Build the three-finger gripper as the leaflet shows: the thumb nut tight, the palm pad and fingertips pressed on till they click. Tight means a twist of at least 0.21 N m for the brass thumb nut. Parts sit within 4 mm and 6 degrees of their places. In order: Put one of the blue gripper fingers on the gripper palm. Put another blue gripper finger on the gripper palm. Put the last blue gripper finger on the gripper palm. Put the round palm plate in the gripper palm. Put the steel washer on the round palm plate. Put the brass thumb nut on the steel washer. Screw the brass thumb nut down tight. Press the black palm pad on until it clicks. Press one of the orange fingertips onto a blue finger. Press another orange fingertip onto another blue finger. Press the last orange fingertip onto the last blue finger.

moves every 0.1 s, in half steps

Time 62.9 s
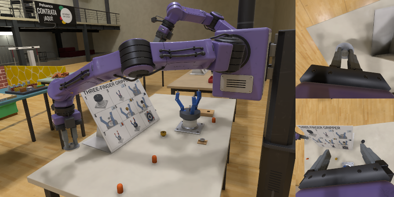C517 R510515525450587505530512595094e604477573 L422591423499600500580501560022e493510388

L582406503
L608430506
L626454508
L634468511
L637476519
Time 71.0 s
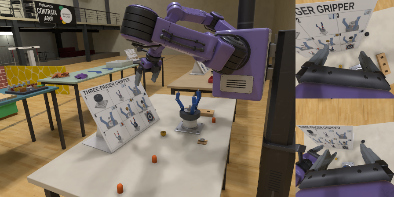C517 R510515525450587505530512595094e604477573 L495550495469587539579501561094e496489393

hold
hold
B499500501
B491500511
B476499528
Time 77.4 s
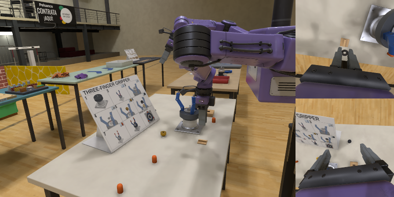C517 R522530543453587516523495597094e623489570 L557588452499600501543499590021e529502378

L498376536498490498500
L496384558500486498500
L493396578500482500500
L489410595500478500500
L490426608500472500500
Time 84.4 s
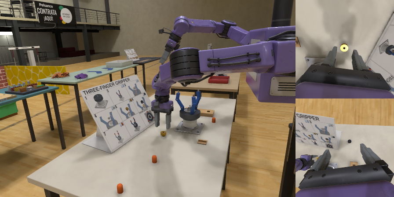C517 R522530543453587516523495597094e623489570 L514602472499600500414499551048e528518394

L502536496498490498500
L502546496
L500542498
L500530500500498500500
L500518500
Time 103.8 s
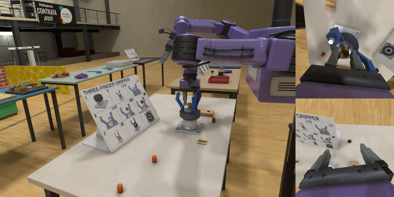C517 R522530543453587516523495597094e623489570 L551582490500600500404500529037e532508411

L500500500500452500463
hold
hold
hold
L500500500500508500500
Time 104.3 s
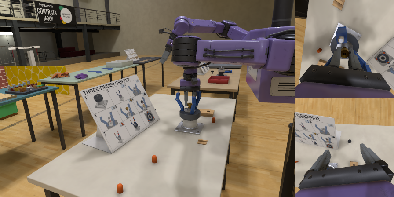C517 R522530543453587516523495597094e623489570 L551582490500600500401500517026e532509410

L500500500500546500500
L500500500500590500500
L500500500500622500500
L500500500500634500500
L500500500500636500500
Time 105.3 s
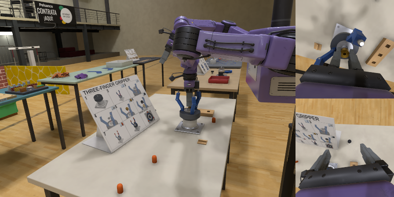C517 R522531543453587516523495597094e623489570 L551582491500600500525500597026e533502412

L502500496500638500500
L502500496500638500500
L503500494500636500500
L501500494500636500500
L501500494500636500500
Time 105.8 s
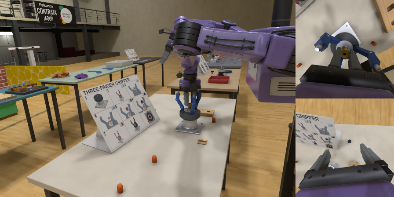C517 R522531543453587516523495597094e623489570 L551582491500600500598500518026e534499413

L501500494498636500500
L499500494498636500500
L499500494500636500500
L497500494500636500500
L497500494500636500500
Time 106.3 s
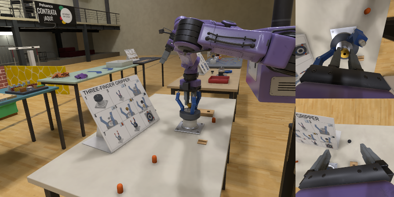C517 R522530543453587516523495597094e623489570 L551582491500600500566500425026e535497414

L496500496500636500500
L496500496500636502500
L496500496500636502500
L494500497500636502500
L494500497500636500500
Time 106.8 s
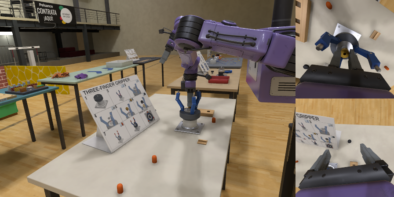C517 R522530543453587516523495597094e623489570 L551582491500600500470500405026e535496414

L494500497500636500500
L496500500500636500500
L496500500500630500500
L496500500500592500500
hold
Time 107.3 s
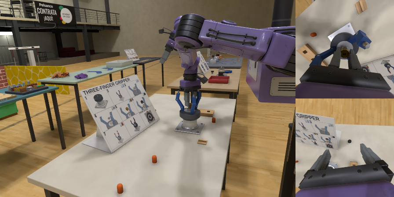C517 R522530543453587516523495597094e623489570 L551582490500600500408500460026e536495415

hold
hold
hold
L498500502500500500511
hold
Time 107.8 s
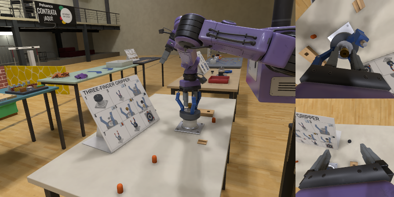C517 R522530543453587516523495597094e623489570 L551582490500600500406500466037e536494415

hold
hold
L500500498502492500500
L500500498502456500500e500496498
L500500498500414500500
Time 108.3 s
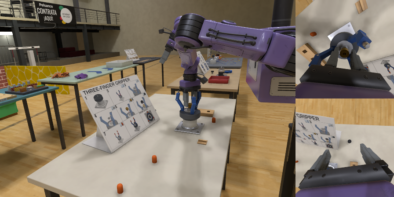C517 R522530543453587516523495597094e623489570 L551582490500600500412500453037e536494414

L500498500500384500500
L500498500500374500500
L500500500500370500500
L500500500500370500500
L500500500500370500500
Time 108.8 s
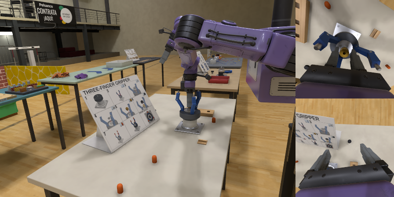C517 R522530543453587516523495597094e623489570 L551582490500600500487500401037e536495414

L500500500500370500500
L500500500500370500500
L500500500500370500500
L500500500500370500500
L500500500500370500500
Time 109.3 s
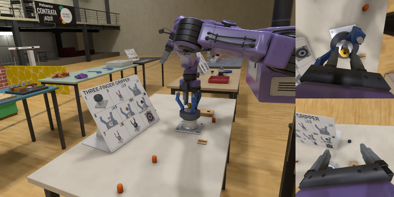C517 R522530543453587516523495597094e623489570 L551582490500600500575500434037e535497414

L500500498500370500500e498502498
L500500498500370500500
L500500498500370500500
L500500500500370500500
L500500500500370500500
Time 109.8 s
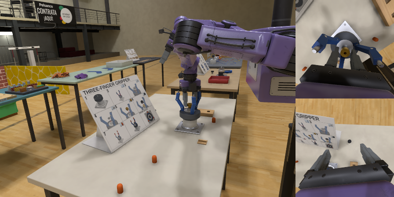C517 R522530543453587516523495597094e623489571 L551582490500600500597500525037e534498413

L500500500500370500500
L500500500500370500500
L500500500498370500500
L500500500498370500500
L500498500500370502500
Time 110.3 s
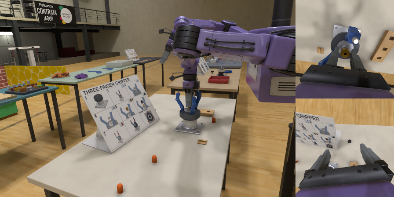C517 R522530543453587516523495597094e623489571 L551582490500600500533500595037e533501412

L500500500500370502500
L502500500500370500500
L500500500500370500500
L500500500500370500500
L500500498500370500500
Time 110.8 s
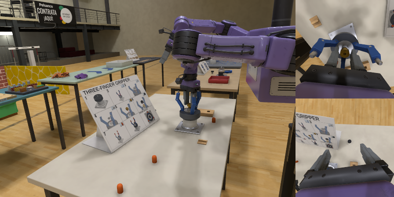C517 R522530543453587516523495597094e623489571 L551582490500600500439500580037e532505411

L500500498500376500500
L500500500500414500500
L500500500500456500463
L500500500500486500500
hold
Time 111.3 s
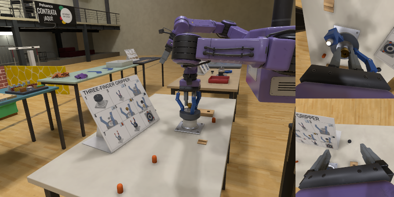C517 R522530543453587516523495597094e623489571 L551582490500600500409500542026e532508411

hold
L500500500500508500500
L500500500500544500500
L500500500500586500500
L500500500500616500500
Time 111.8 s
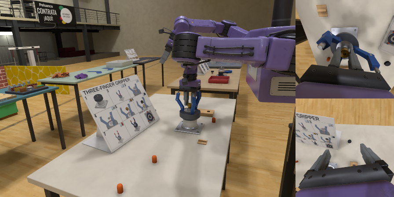C517 R522530543453587516523495597094e623489570 L551582490500600500427500568026e532507411

L500500500500626500500
L502500500500630500500
L502500498500630500500
L502500498500630500500
L502500498500630500500
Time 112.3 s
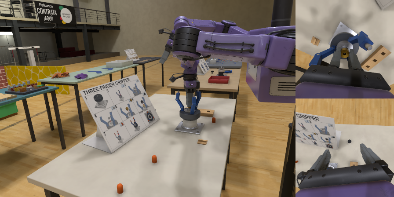C517 R522531543453587516523495597094e623489570 L551582491500600500505500600026e533503412

L502500496500630500500
L502500496500630500500
L502500496500630500500
L500500496500630500500
L501500494500632500500
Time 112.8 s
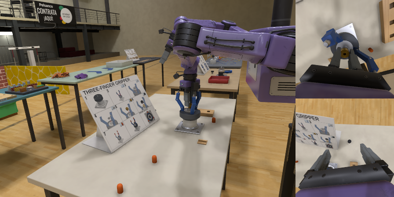C517 R522531543453587516523495597094e623489571 L551582491500600500591500542026e534500413

L501500494500630500500
L501500494500630500500
L499500494500630500500
L499500494500630500500
L499500494500630500500
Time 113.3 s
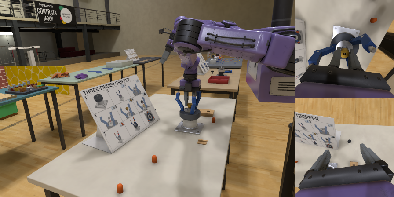C517 R522530543453587516523495597094e623489571 L551582491500600500585500448026e534498414

L497500494500630500500
L496500496500630500500
L496500496500630500500
L496500496500630502500
L496500496500630502500
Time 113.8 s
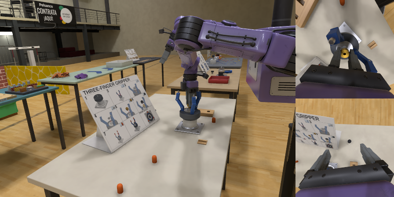C517 R522530543453587516523495597094e623489571 L551582491501600500504500400026e535496414

L496500498500630500500
L496500498500630500500
L496500498500630500500
L496500500502630500500
L496500500502624500500
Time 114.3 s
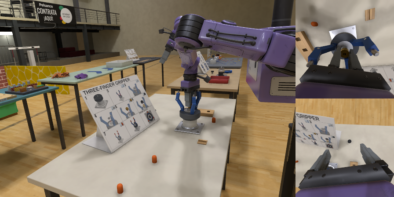C517 R522530543453587516523495597094e623489571 L551582490500600500419500441026e536495415

L496500500502588500500
hold
L498500500500514500500
hold
hold
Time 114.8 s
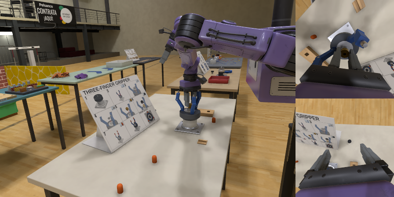C517 R522530543453587516523495597094e623489571 L551582490500600500406500467026e536494415

L498500500500500500511
hold
hold
hold
L500500500500492500500
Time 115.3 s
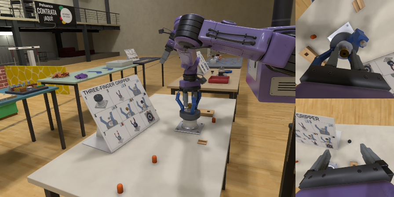C517 R522530543453587516523495597094e623489571 L551582490500600500406500467037e536495414

L500500500500456500500
L500500500500414500500e502496500
L500500500500384500500
L500500500500374500500
L500498500500370500500
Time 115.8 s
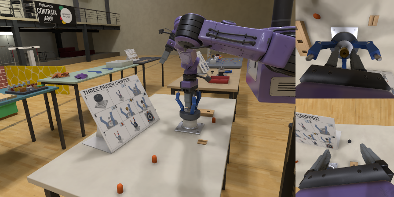C517 R522530543453587516523495597094e623489570 L551582490500600500449500414037e536494415

L500498500500370500500
L500500500500370500500
L500500500500370500500
L500500500500370500500
L500500498500370500500
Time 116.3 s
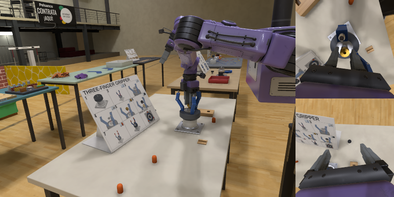C517 R522530543453587516523495597094e623489570 L551582490500600500544500410037e535496414

L500500498500370500500
L502500498500370500500
L500500500500370500500
L500500500500370500500
L500500500500370500500
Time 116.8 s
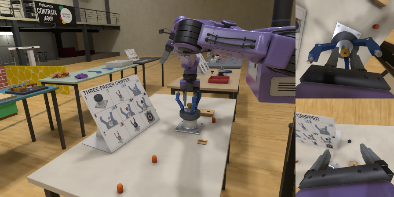C517 R522530543453587516523495597094e623489570 L551582490500600500597500477037e534498413

L500500500500370500500
L500500500498370500500
L500500500498370500500
L500500500498370502500
L500500500500378502500e498504498
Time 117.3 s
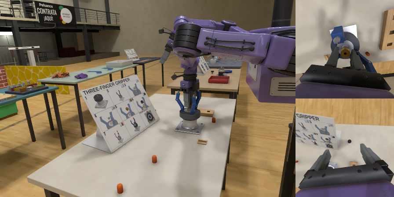C517 R522530543453587516523495597094e623489570 L551582490500600499567500575037e534501413

L500500500500414502500
L500500500500454500463
hold
hold
hold
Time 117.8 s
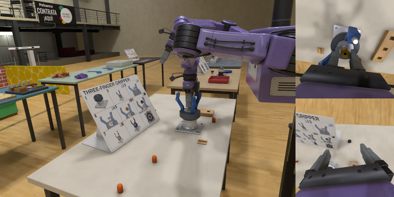C517 R522530543453587516523495597094e623489570 L551582491500600500542500591026e534501413

hold
hold
L500498496500508500500
L500498496500544500500
L500500496500584500500
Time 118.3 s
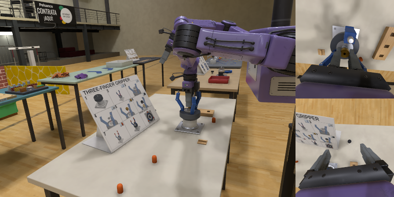C517 R522531543453587516523495597094e623489571 L551582491500600500554500584026e534501413

L500500496500614500500
L500498496500624500500
L500498496500628500500
L498500496500628500500
L498500496500628500500
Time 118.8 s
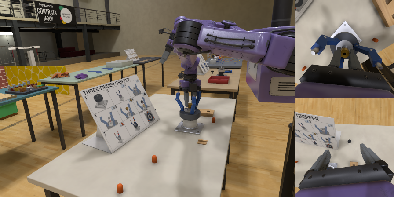C517 R522530543453587516523495597094e623489570 L551582491500600499599500517026e534499414

L498500496500628500500
L498498496500630500500
L498498496500630500500
L498498496500628500500
L498498496500628498500
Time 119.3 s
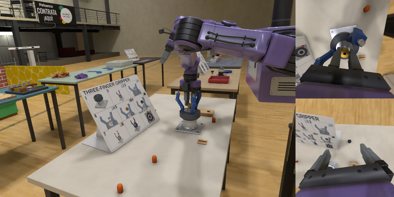C517 R522530543453587516523495597094e623489570 L551582491500600500563500423026e535497414

L498498496500628498500
L498498498500628498500
L498498498500628500500
L498498498500622500500
L498498498500588500500
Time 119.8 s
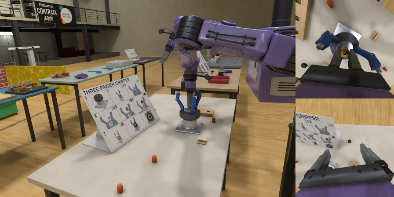C517 R522530543453587516523495597094e623489570 L551583491500600500484500401026e535496414

L498498498500548500500
hold
hold
hold
L498498498500504500512
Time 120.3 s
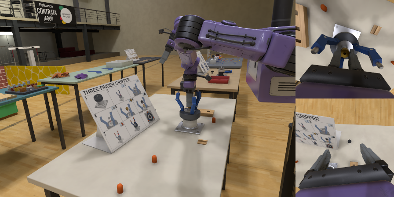C517 R522530543453587516523495597094e623489570 L551583491500600500466500406027e536495414

hold
hold
L500500498
hold
hold
R496520504498496496497 L500476500
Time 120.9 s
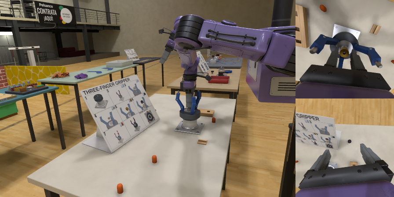C517 R522530543453587516523495597094e623489571 L551582490500600500464500407039e536495414

R489546509497494492492 L500448500
R480578516496490485500 L498412498
R475602521494486479494 L495392493500500502506
R471616525494484477500 L474398467501500506500
R469620527495482475494 L451420436505500513508
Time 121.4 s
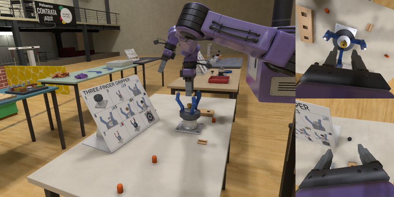C517 R518547547462592509514496599080e617493570 L549565489499600500464500407045e537486409

R469622527495482475500 L432456410506500517500
R469622527495484475494 L421486397506500521508e498466389
R471622527497484475500 L416508390506500523500
R471622529497484475494 L416518390506500523508
R470622531499482476500 L416522390506500523500
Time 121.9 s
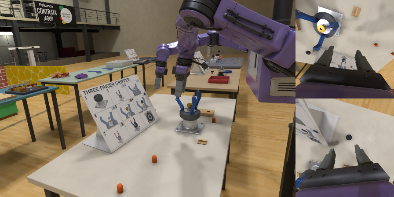C517 R511574553480598502501498600062e603501566 L533561468484598506464500407068e536479385

R471622529499482476495 L416522390506500523507
R471620527499484476500 L416522390507498523500
R473614525500486478500 L416522390507498523508
R480594520500488484500 L416522390507500523500
R489570511 L418522388506500523507
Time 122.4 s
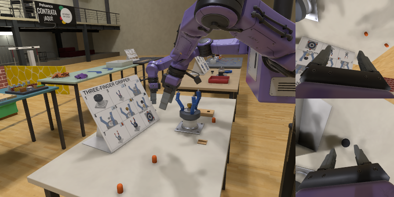C517 R506597558497600500490500599057e585516553 L516565446469594511464499407083e541482360

R495540506 L418520390506500523500
R500518502502500500500 L423520395506498521504
L435518412504500519500
L451514432502500514500
L470510460
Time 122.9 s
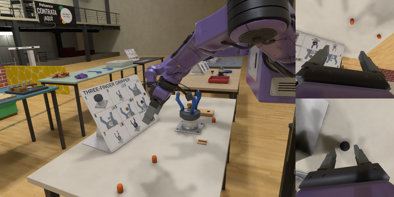C517 R505604559500600500488500599057e583520550 L499569423455588516464498407094e549490341

Le508516481
hold
hold
hold
R502518500
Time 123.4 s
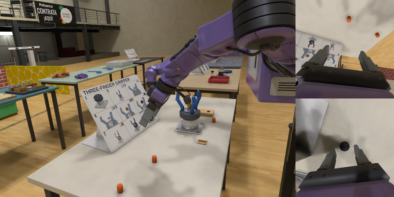C517 R505604559499600500488500599057e583520550 L497570421453587516464498407094e550492339

R502534500
R502544500
R502542500
R500530500
R500520500
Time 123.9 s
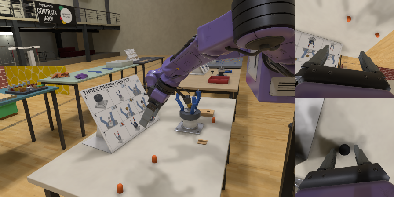C517 R505611559500600500488500599057e582525548 L497570421453587515464497407094e550492339

hold
hold
hold
R502500498500500498460
R502500498500500498460
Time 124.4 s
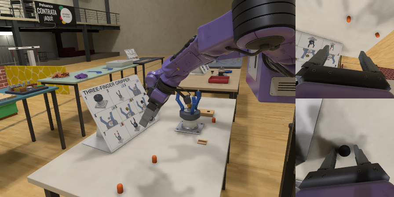C517 R505613559500600500488500599055e582526547 L497570421453587515464497407094e550492339

R500500500500500500460
R500500500500500500490
R500500500500500500490
R500500500500500500490
R500500500500500500490
R500500500500500500490
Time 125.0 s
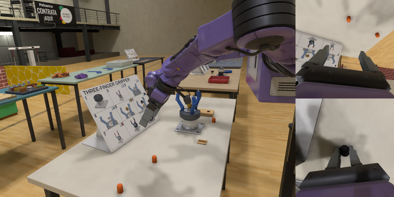C517 R505613559500600500488500599029e581526547 L497570421453587515464497407094e550492339

hold
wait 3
R504478498
R512456497
R544444489
R581448479
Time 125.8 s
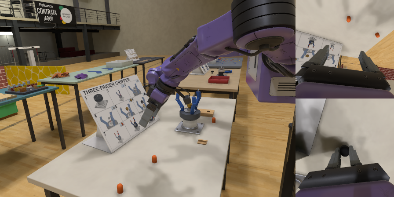C517 R509606558500600501488499599028e585520552 L497570421453587516464498407094e550492339

R608452466
R618454457 L502498500
R611452440e592458561
R601452425e576464543
R585450409e559470529
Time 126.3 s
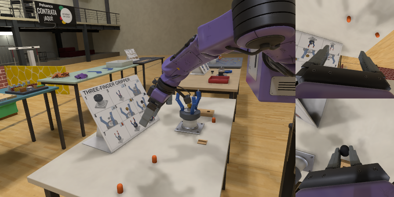C517 R532596546499600501488499599028e605508568 L497570421453587515464497407094e550492339

R574448400e535474514
R563448390e519476506
R555448387e504474498
R547450383e489474491
R542450380
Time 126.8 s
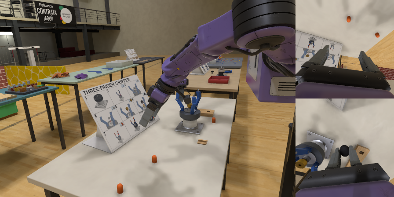C517 R545585523499600501488499599028e609502569 L497570421453587515464497407094e550492339

R540450380
R538450379
R537450381
R535454385
R529476407
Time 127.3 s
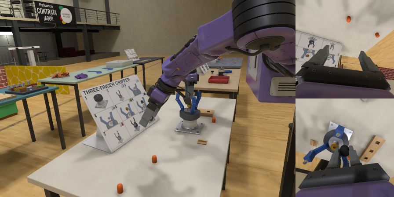C517 R553574497500600501488499599028e601496563 L497570421453587515464497407094e550492339

R519500436
R512512467
R506510487
hold
hold
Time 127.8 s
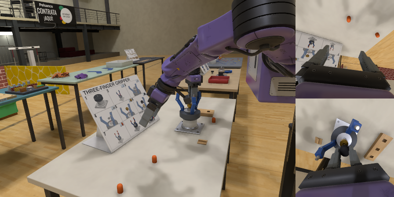C517 R555576491500600500488500599028e596496560 L497570421453587515464497407094e550492339

hold
hold
hold
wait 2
R490506499
R482514498
